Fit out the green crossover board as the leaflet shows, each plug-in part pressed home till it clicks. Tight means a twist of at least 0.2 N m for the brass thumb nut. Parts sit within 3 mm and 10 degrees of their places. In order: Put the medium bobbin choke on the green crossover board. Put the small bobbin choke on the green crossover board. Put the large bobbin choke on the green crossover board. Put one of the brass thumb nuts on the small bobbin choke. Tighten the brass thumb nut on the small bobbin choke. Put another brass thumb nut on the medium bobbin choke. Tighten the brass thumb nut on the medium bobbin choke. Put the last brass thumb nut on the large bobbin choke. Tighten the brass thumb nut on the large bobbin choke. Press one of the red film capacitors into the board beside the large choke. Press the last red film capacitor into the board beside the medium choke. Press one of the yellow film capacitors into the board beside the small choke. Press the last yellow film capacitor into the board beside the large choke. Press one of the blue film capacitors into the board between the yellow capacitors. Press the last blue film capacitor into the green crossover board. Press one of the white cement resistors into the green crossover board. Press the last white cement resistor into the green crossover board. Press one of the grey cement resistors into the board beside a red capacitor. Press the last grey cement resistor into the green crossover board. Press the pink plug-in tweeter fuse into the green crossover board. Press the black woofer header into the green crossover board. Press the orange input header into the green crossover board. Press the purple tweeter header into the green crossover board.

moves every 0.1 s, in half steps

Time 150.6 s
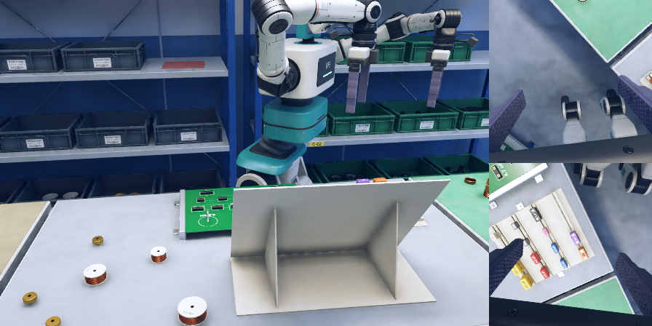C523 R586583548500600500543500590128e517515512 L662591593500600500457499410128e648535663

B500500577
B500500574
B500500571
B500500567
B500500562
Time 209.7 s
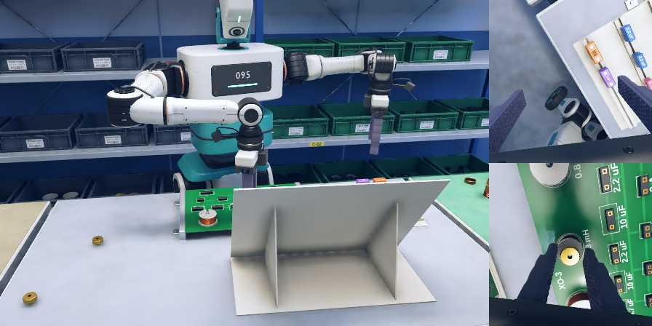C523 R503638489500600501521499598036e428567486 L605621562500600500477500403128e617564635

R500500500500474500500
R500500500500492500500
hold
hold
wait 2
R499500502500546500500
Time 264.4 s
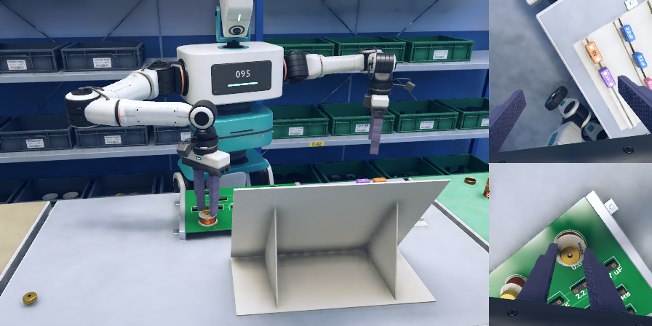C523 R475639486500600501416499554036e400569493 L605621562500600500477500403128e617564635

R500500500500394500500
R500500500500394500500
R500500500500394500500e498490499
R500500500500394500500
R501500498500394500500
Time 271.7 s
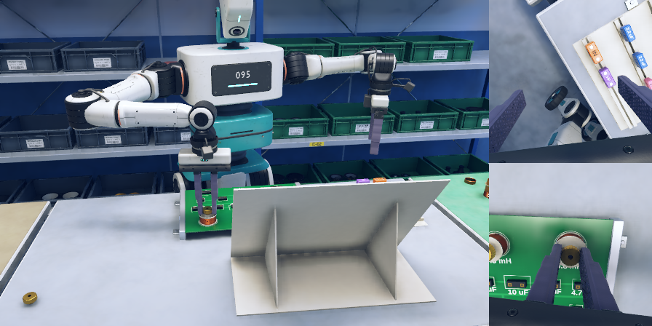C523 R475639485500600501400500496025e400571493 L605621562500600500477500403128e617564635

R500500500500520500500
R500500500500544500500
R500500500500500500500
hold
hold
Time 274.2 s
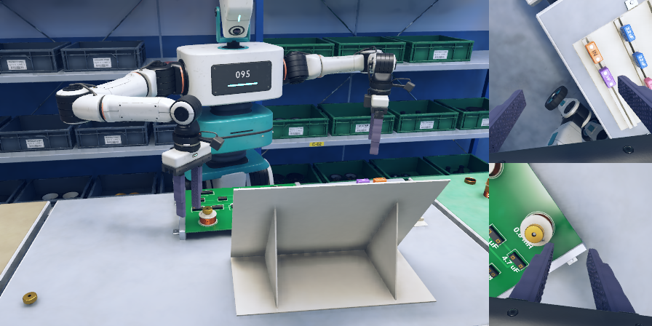C523 R461633475495600501446498416046e394568496 L605621562500600500476500403128e617564635

R418500435498464510500
R416500434498464510500
R416500434501464509500
R418500435501462509500
R419500433498462510500
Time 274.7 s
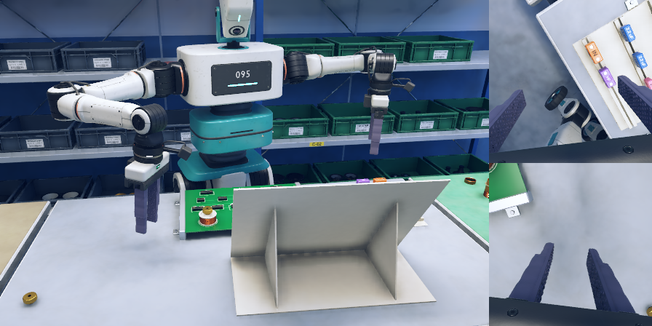C523 R438633456488599498479495402046e386568501 L605621562500600500477500403128e617564635

R419500433498464510500
R419500433498464510500e489492506
R417498433498462510500e491492507
R419498433501462509500e494496504
R419500433501464509500
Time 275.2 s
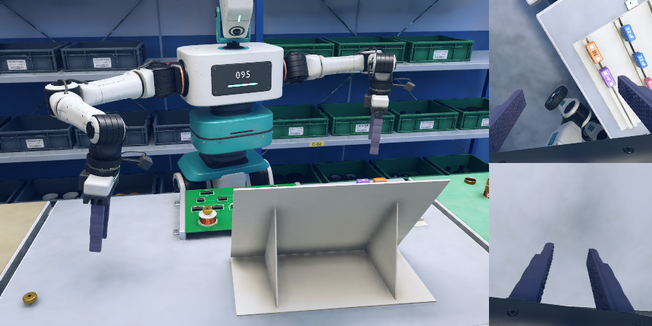C523 R415633438481598493515496401046e383566503 L605621562500600500477500403128e617564635

R420500431498464510500
R421500434498462510500
R421500434498462510500
R423504433498462510500
R433524441499464508500
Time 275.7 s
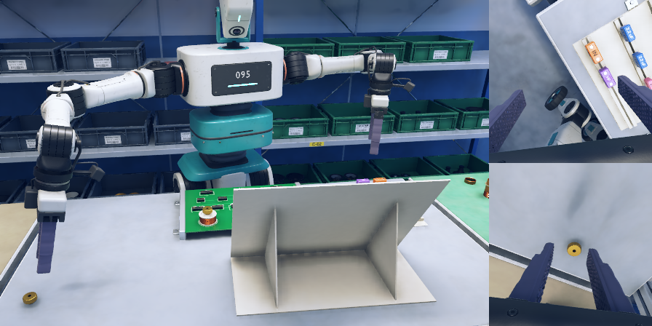C523 R393634420477596485548498413046e385567502 L605621562500600500477500403128e617564635

R448546453499468508500
R471550471499474508500
R491542486498482506500
R500524496
hold
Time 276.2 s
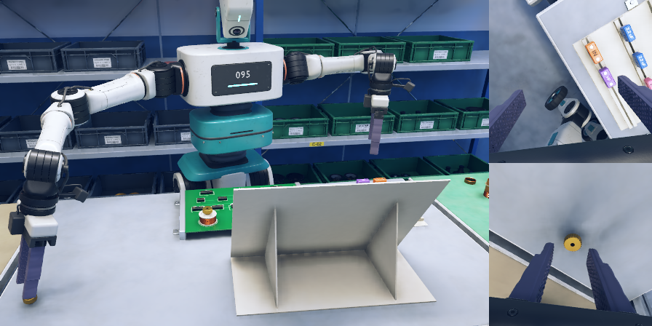C523 R387644414476595481563501422046e388570500 L605621562500600500477500403128e617564635

R502500501498498499500
hold
R500500500500500500500
hold
R503502499
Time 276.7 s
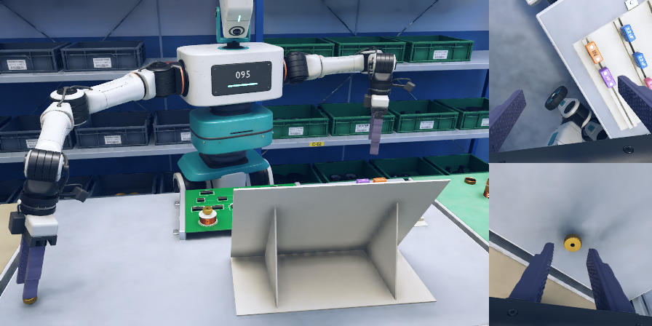C523 R387644414476595481563500422046e387570500 L605621562500600500477500403128e617564635

R503512499
R501524498
R501528498
R500524500
R500514500
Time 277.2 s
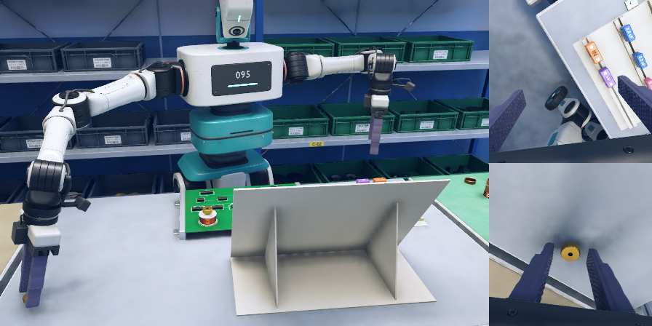C523 R387650414476595481563500422046e389572500 L605621562500600500476500403128e617564635

hold
hold
R500500500500500500460
R500500500500500500460
R500500500500500500460
R500500500500500500460
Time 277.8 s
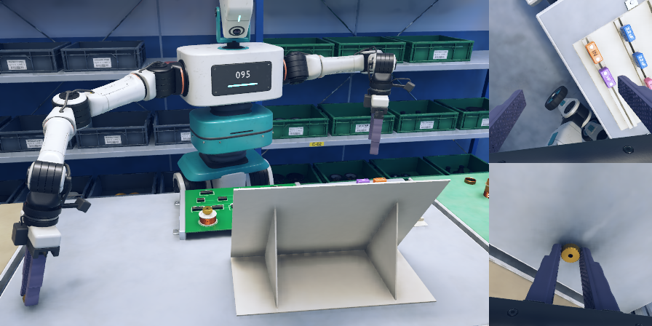C523 R387650414476595481563500422026e389573500 L605621562500600500477500403128e617564635

R500500500500500500474
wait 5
R502478501
R506454502
R522434511
R542428523
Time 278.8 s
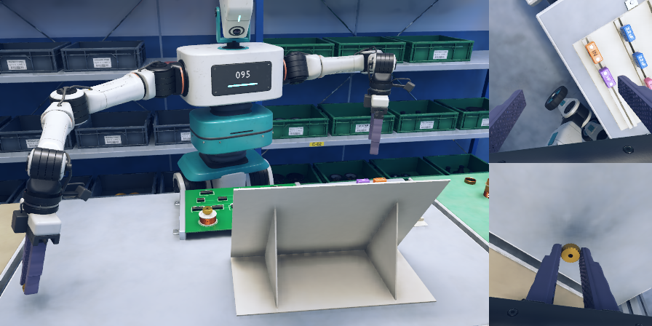C523 R388643415476595481563500422025e387570501 L605621562500600500477500403128e617564635

R565446537
R580472547502498501500e490484504
R591490551e496490500
R593498552503498499500e503496497
R593502552503496499500e509500493
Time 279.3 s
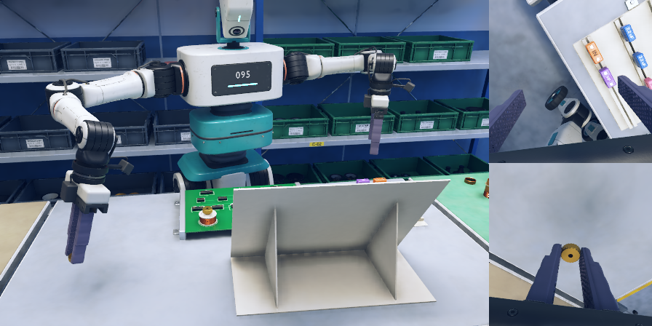C523 R412633427476595480564500423025e385566502 L605621562500600500477500403128e617564635

R595502553e516500487
R595502553501498498500e522500483
R596500551501496498500e527500481
R593500552e535500477
R591500551502496501500e541500473
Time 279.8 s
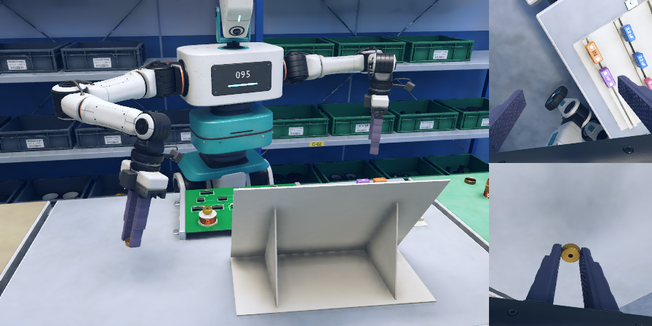C523 R438633442477595479567500426025e391566498 L605621562500600500477500403128e617564635

R593500552e545500473
R593500552501496498500e552502471
R594500550501496498500e556502473
R592500550e567500473
R591498551500496500500e572500475
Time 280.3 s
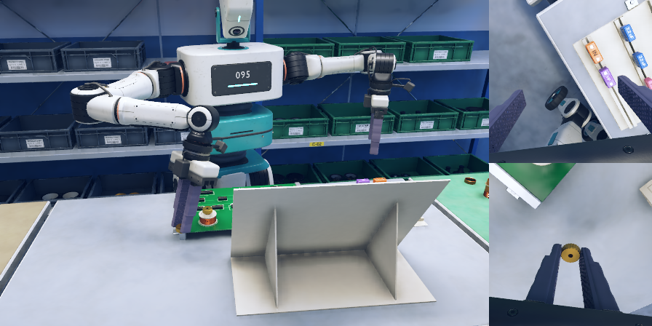C523 R461633455478595479569500428025e407566490 L605621562500600500477500403128e617564635

R591498551e575500478
R593500552500496500500
R593500552503496499500
R592500550501496498500
R594498550501496498500e589480499 Le498500499
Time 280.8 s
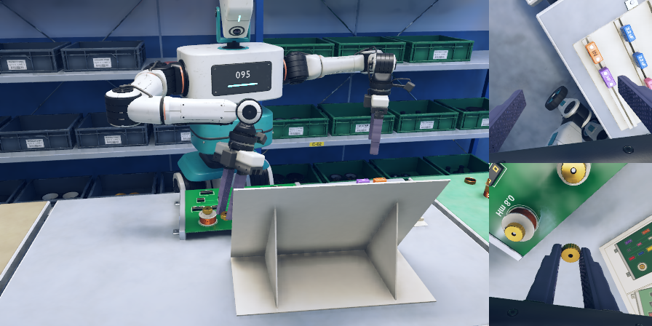C523 R490633470478595478572500430025e430567486 L605621562500600500477500403128e617564635

R593498552500496500500e591476504
R592498550e591490510
R592500550501496498500
R591498551501496498500
R588498550498496499500
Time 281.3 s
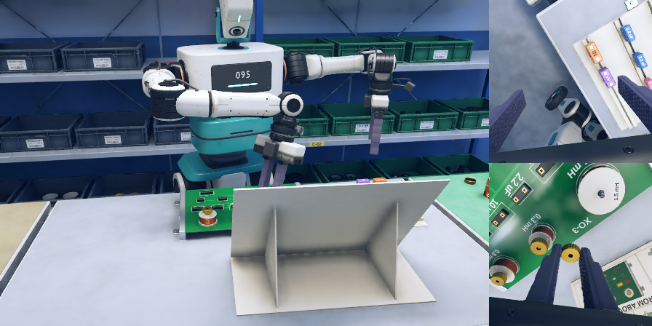C523 R516632485478595478574501433025e456564489 L605621562500600500477500403128e617564635

R583500546498496499500
R564500534
R542500523501498498500
R522498511
hold
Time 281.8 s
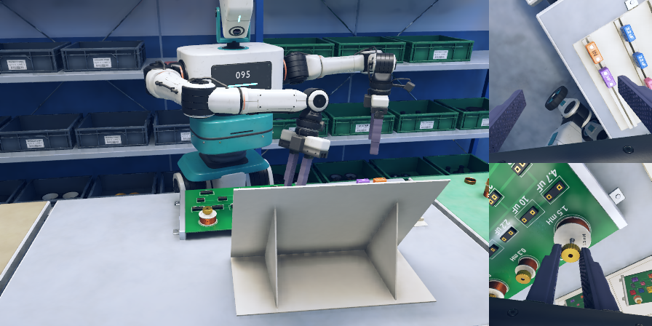C523 R531632493479595477575501434025e471564496 L605621562500600500476500403128e617564635

hold
hold
R500500500
R500502500
R498506499
R496512499
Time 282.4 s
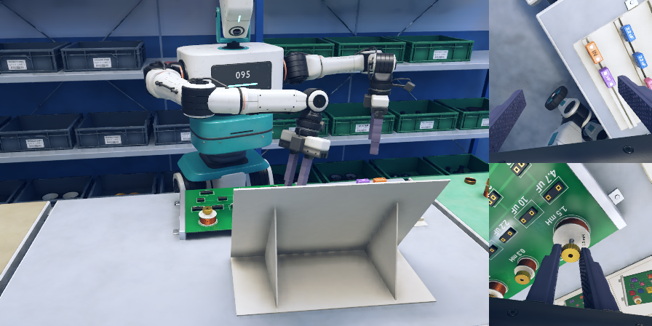C523 R531633493479595477575501434025e471564496 L605621562500600500477500403128e617564635

R498514499
R500514500
R500512500
R500510500
R500508500
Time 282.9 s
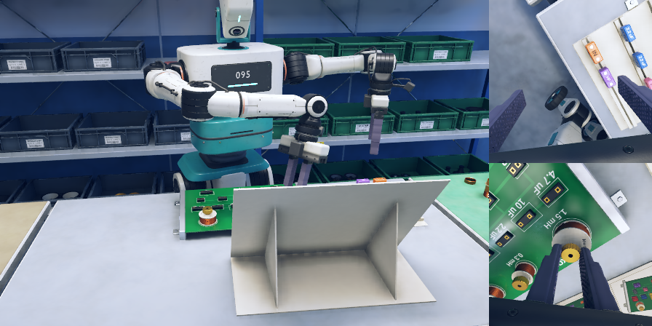C523 R531636493479595477575500434025e471566496 L605621562500600500477500403128e617564635

R500506500
hold
hold
R498504499500500500516
hold
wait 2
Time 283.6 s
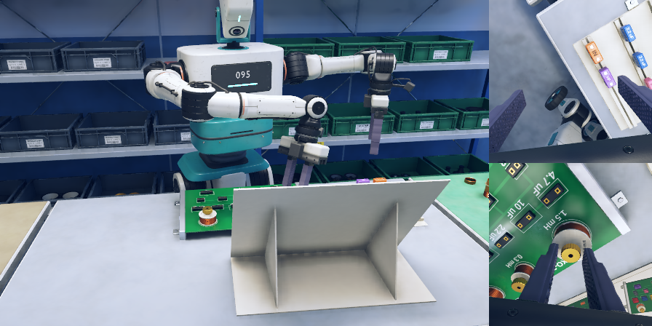C523 R531637493479595477575500434041e471567496 L605621562500600500477500403128e617564635

R500502500
hold
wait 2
R500500500504500495500
R500502500510500491500
R502502501516500487500
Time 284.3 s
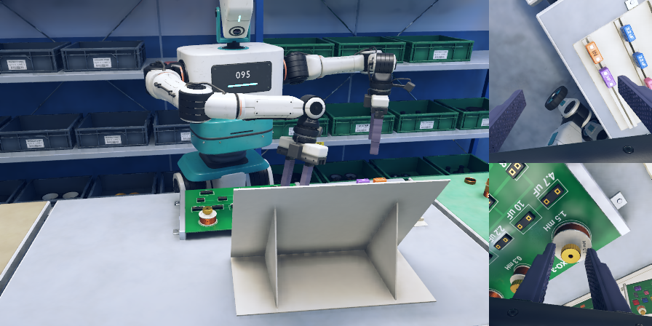C523 R531637493483596480575500434041e469567494 L605621562500600500476500403128e617564635

R502502501519500484500
R502502501521500480500
R501502503520500482500
R501502503516500487500
R502502501510500491500
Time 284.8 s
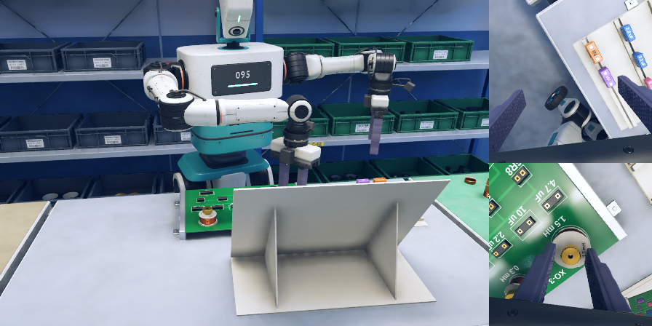C523 R531638493498600498575500434041e458571490 L605621562500600500477500403128e617564635

hold
hold
R500498500500500500460
R500498500500500500460
R500500500500500500460
